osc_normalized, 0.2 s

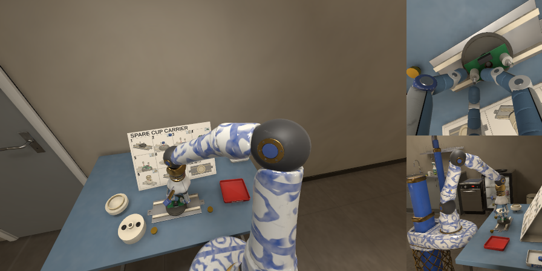R 379 186 79, 0 0 -100, 83 55 0, 24, tips 0 -20 147, 17 10 147, -17 10 147. Base. Camera 26 139 679, 79 -11 -60, -14 -99 0

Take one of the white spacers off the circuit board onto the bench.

[0.001, 0.003, -0.063, 0.000, 0.000, 0.000, 0.81, 0.000, 0.019, 0.000, -0.012, -0.006, 0.000, 0.012, -0.006, 0.000, 0.000, 0.000, 0.000]
